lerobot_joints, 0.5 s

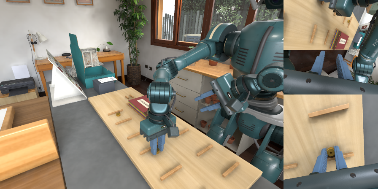R joints 69 12 -69 65 -116 95 -42, 557 -65 37, 1 0 -100, 100 0 1, 19. L joints 66 37 -68 122 -103 55 89, 389 -38 170, 13 -76 -64, 11 -63 77, 30. Torso joints 432. Base. Camera 809 232 423, -49 -76 -43, -84 55 -1
{"right_j1.pos": 69.2, "right_j2.pos": 12.0, "right_j3.pos": -69.0, "right_j4.pos": 64.8, "right_j5.pos": -115.9, "right_j6.pos": 94.8, "right_j7.pos": -42.3, "right_grip.pos": 18, "left_j1.pos": 65.9, "left_j2.pos": 37.1, "left_j3.pos": -68.3, "left_j4.pos": 122.0, "left_j5.pos": -102.8, "left_j6.pos": 55.2, "left_j7.pos": 89.3, "left_grip.pos": 27, "t1.pos": 432.1, "forward.pos": 0.0, "left.pos": 0.0, "turn_left.pos": 0.0}

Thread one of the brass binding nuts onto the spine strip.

{"right_j1.pos": 70.5, "right_j2.pos": 13.1, "right_j3.pos": -68.3, "right_j4.pos": 66.9, "right_j5.pos": -114.8, "right_j6.pos": 96.7, "right_j7.pos": -41.5, "right_grip.pos": 0, "left_j1.pos": 65.9, "left_j2.pos": 37.0, "left_j3.pos": -68.3, "left_j4.pos": 122.0, "left_j5.pos": -102.8, "left_j6.pos": 55.2, "left_j7.pos": 89.4, "left_grip.pos": 27, "t1.pos": 432.1, "forward.pos": 0.0, "left.pos": 0.0, "turn_left.pos": 0.0}
